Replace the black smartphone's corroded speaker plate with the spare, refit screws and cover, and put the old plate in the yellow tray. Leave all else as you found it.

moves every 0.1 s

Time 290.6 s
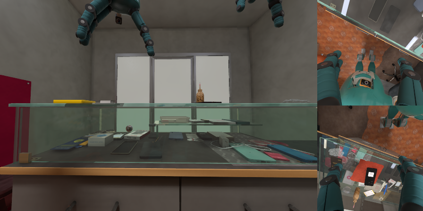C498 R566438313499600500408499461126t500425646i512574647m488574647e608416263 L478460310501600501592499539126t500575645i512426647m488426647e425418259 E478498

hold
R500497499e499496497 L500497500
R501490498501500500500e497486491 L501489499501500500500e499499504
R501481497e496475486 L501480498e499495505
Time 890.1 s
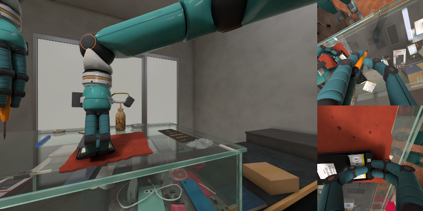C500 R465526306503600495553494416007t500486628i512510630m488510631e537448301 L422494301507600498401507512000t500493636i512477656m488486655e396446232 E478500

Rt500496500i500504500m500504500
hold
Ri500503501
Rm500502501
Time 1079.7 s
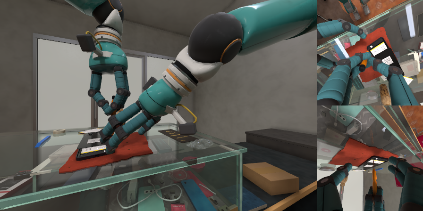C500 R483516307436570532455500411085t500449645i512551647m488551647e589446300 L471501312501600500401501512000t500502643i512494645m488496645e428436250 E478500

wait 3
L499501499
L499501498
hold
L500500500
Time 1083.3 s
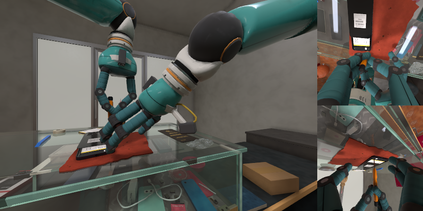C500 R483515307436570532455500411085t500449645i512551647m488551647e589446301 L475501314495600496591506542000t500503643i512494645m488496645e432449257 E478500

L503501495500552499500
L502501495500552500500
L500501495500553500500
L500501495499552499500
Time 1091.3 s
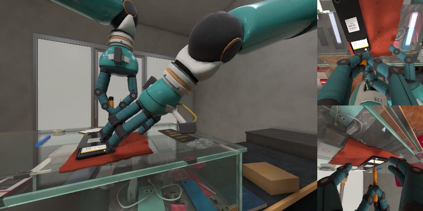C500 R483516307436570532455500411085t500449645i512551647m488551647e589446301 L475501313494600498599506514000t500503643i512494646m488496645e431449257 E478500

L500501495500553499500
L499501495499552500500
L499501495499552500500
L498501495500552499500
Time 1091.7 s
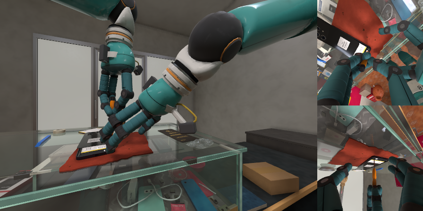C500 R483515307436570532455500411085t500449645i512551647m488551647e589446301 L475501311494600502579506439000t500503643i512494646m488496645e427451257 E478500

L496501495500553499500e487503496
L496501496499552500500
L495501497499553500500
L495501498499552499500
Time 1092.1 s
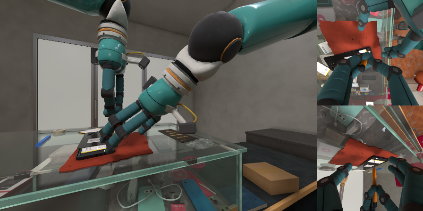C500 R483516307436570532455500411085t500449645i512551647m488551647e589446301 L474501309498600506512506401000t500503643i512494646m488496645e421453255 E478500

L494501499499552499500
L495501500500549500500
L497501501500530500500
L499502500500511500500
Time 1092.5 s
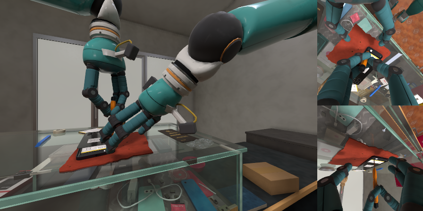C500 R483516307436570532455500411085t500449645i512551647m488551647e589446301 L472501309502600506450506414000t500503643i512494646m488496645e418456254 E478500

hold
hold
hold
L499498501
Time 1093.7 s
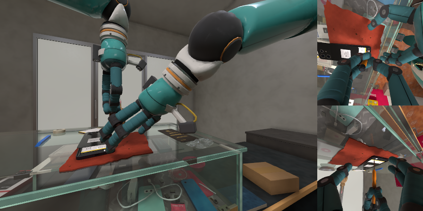C500 R483515307436570532455500411085t500449645i512551647m488551647e589446301 L474500311498600501562502421000t500502643i512495645m488496645e425451256 E478500

L501500503501448500500
L501500503501448500500
L500500503500448500500
L500500503500448500500
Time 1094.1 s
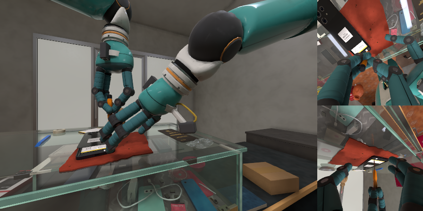C500 R483515307436570532455500411085t500449645i512551647m488551647e589446301 L474500312499600500599501489000t500502643i512495645m488496645e426449256 E478500

L499500503500448501500
L498500503500448501500
L498500502501448500500e502491497
L498500502501448500500
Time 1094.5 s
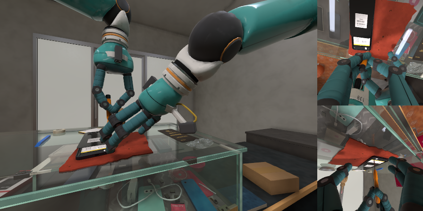C500 R483515307436569532455500411085t500449645i512551647m488551647e589446301 L474500313499600499578501562000t500502643i512495645m488496645e428447255 E478500

L497500501500447500500
L497501501500448500500
L496499500500447501500
L497499499500447501500
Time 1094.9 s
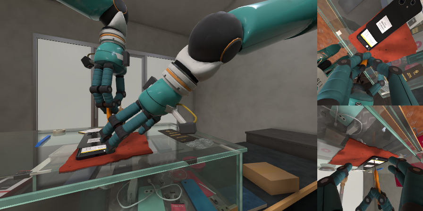C500 R483516307436570532455500411085t500449645i512551647m488551647e589446301 L472500314500600498511502599000t500502643i512495645m488496645e428444254 E478500

L497500499500448500500
L497500498500448500500
L497500498500448501500
L498500498500447501500e502487494
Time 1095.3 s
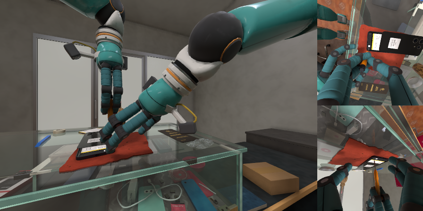C500 R483516307436570532455500411085t500449645i512551647m488551647e589446301 L471500313501600499437502578000t500502643i512495645m488496645e428440252 E478500

L499500497501447500500
L499500496500448500500
L500500497500452500500
L500501499500469500500
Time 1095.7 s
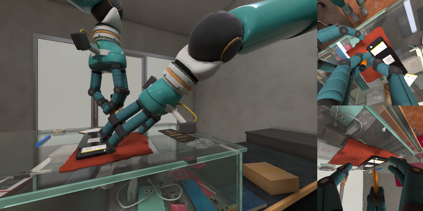C500 R483515307436570532455500411085t500449645i512551647m488551647e589446301 L471500312502600500401502517000t500502643i512495645m488496645e428435250 E478500

L500502500
hold
hold
L500500500500500500500
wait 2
L500500499
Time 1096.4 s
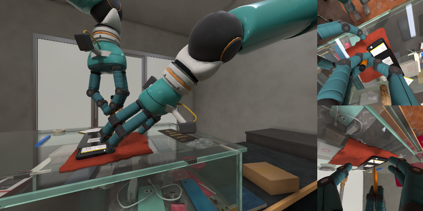C500 R483515307436570532455500411085t500449645i512551647m488551647e589446301 L471500312502600500401502512000t500502643i512495645m488496645e428435250 E478500

L500501499
hold
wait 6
L500501500
hold
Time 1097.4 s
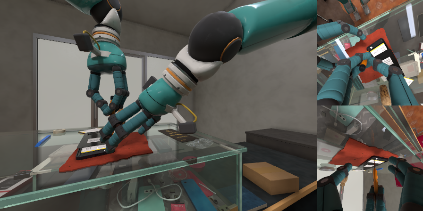C500 R483515307436570532455500411085t500449645i512551647m488551647e589446301 L471501312502600500401502512000t500502643i512495645m488496645e428435249 E478500

L499501500
L499501500500503500500
L498501502500522498500
L496501504499542496500
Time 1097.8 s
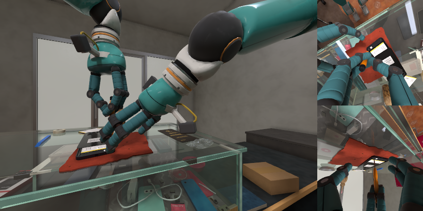C500 R483515307436569532455500411085t500449645i512551647m488551647e589446301 L471501312503600500403503526000t500502643i512495645m488496645e427436250 E478500

L497501505499551496500
L501501505500552498500
L504501504500552500500
L504501504500553500500
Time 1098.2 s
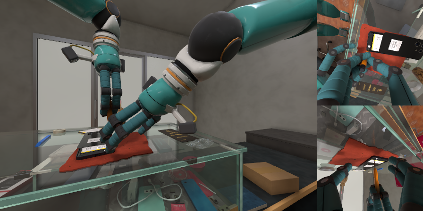C500 R483515307436570532455500411085t500449645i512551647m488551647e589446301 L470501314504600496449506586000t500502643i512494645m488496645e427442253 E478500

L504501504500553500500
L505501503500552500500
L506501501500553500500e508504504
L505501500500552500500e506502503
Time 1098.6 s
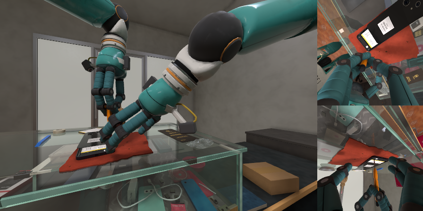C500 R483515307436570532455500411085t500449645i512551647m488551647e589446301 L472501315500600494524506597000t500503643i512494646m488496645e431446256 E478500

L505501499500553500500
L505501498500553499500
L505501497500553499500
L504501496500552500500
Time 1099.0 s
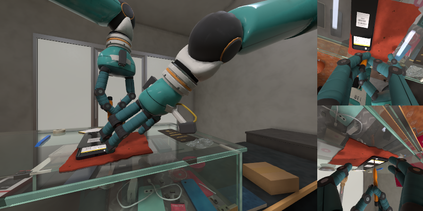C500 R483515307436570532455500411085t500449645i512551647m488551647e589446301 L474501314496600496586505550000t500503643i512494646m488496645e431448257 E478500

L503501495499552500500
L502501495499552500500
L501501495500553499500
L499501494500553499500
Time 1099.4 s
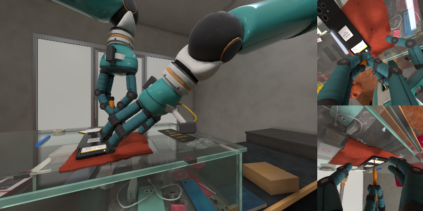C500 R483515307436570532455500411085t500449645i512551647m488551647e589446301 L475501312494600500596506474000t500503643i512494646m488496645e429449257 E478500

L498501494500552499500e489502496
L498501495499553500500e489502496
L497501496499553500500
L496502496499552499500
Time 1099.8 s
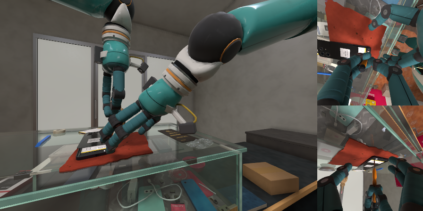C500 R483516307436570532455500411085t500449645i512551647m488551647e589446301 L475502310496600504550506413000t500502643i512495645m488496645e424451256 E478500

L495499497500552499500
L495500498500552500500
L494500499499552500500
L495500500499549500500
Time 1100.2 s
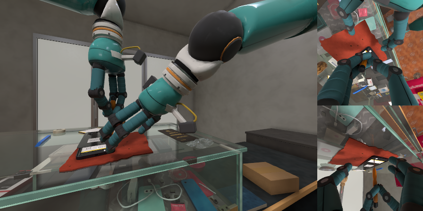C500 R483515307436569532455500411085t500449645i512551647m488551647e589446301 L473502309500600506474506404000t500502643i512495645m488496645e419455255 E478500

L497500500500531500500
L499500500500511500500
hold
hold
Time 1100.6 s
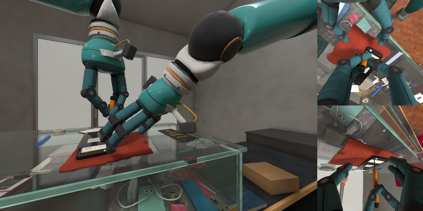C500 R483515307436570532455500411085t500449645i512551647m488551647e589446301 L472501309501600506448506415000t500502643i512495645m488496645e418456254 E478500

L500497500
L500495500500496500500
L502495502498478500500
L504498504496458500500
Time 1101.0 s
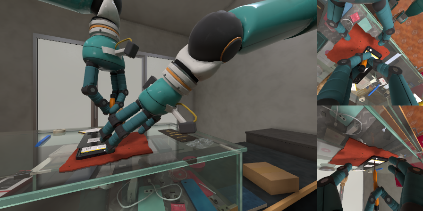C500 R483515307436570532455500411085t500449645i512551647m488551647e589446301 L472500309501600504461504408000t500502643i512495645m488496645e419455255 E478500

L505500504497449500500e513491503
L504500502499448500500
L503499501500449501500
L502501502500448501500
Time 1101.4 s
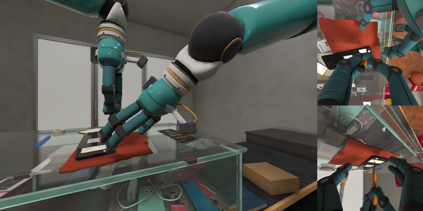C500 R483516307436570532455500411085t500449645i512551647m488551647e589446301 L474500310499600501536501407000t500502643i512495645m488496645e424452255 E478500

L502500503501448500500
L501500503501447500500
L500500503501448500500
L500500504500448500500
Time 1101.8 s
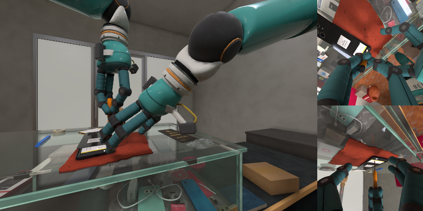C500 R483516307436570532455500411085t500449645i512551647m488551647e589446301 L474500312499600500592501460000t500502643i512495645m488496645e426450256 E478500

L500499503500448500500
L499500503500447501500
L498500503500448501500e504491498
L498500502501448500500
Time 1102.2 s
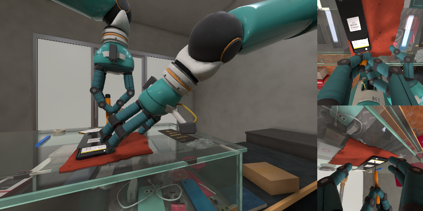C500 R483516307436570532455500411085t500449645i512551647m488551647e589446301 L474500313499600499593502537000t500502643i512495645m488496645e428447255 E478500

L497499502501448500500
L497500501500448500500
L497500501500448501500
L497500500500448501500
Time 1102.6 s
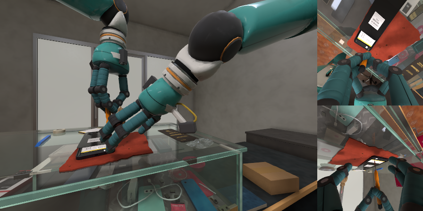C500 R483515307436570532455500411085t500449645i512551647m488551647e589446301 L473500314500600498539502592000t500502643i512495645m488496645e428444254 E478500

L497500499500448500500
L497500499500448500500
L497500498500448501500
L498500497500447500500e501487493
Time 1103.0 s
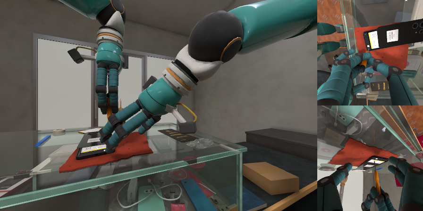C500 R483515307436570532455500411085t500449645i512551647m488551647e589446301 L471500313501600498463502593000t500502643i512495645m488496645e428441253 E478500

L498500497501447500500
L498499497500448501500
L499501497500447500500
L500500498500451500500
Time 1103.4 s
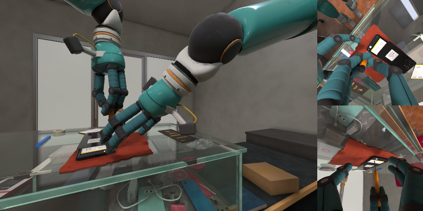C500 R483516307436570532455500411085t500449645i512551647m488551647e589447301 L471501312502600500408501538000t500502643i512495645m488496645e428436250 E478500

L500500498500470500500
L500502499
L500501500500499500500
hold
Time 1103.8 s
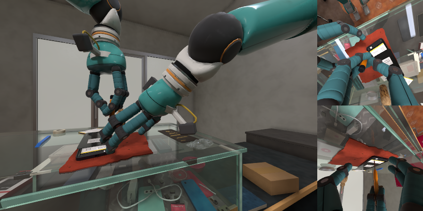C500 R483516307436570532455500411085t500449645i512551647m488551647e589446300 L471501311502600500401502512000t500502643i512495645m488496645e429434249 E478500

L500500500500500500500
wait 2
L500501500
L500502500
L500502500
hold
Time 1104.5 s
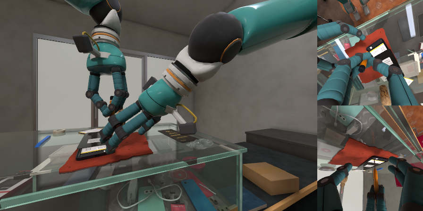C500 R483516307436570532455500411085t500449645i512551647m488551647e589446300 L471501311502600500401502512000t500502643i512495645m488496645e429434249 E478500

hold
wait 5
L500501500
hold
L500501500
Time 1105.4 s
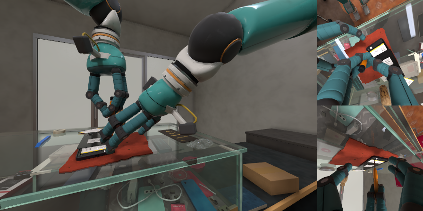C500 R483516307436570532455500411085t500449645i512551647m488551647e589446300 L471502311502600500401502512000t500502643i512495645m488496645e429434249 E478500

L500501500
hold
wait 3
L498501502500522498500
L496501505499544495500
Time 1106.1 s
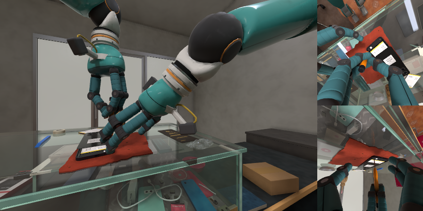C500 R483516307436569532455500411085t500449645i512551647m488551647e589446301 L470502312504600500406504534000t500502643i512495645m488496645e427436250 E478500

L497501506499551496500
L501501506500552498500
L504501505500552500500
L505501504500552500500
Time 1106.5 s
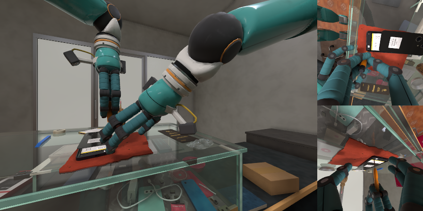C500 R483516307436570532455500411085t500449645i512551647m488551647e589446300 L471502314504600495458506590000t500502643i512494645m488496645e427443253 E478500

L505501503500552500500
L504501503500552500500
L505501502500553500500
L506501500500553500500e506503504
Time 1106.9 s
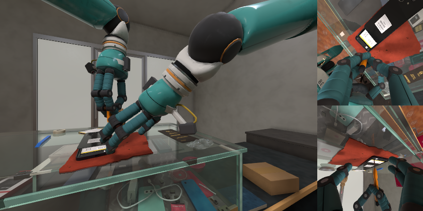C500 R483516307436570532455500411085t500449645i512551647m488551647e589446300 L473502315499600494534506594000t500502643i512494645m488496645e431447256 E478500

L506501499500552500500e504501502
L506501498500553499500
L506500497500553499500
L504501496500553500500
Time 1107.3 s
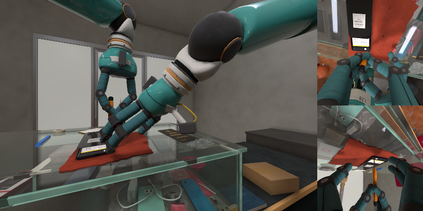C500 R483515307436570532455500411085t500449645i512551647m488551647e589446301 L475502314495600496591506541000t500502643i512494646m488496645e432448257 E478500

L503501495500552500500
L502501494500552499500
L501501494499552499500
L500501494499552500500
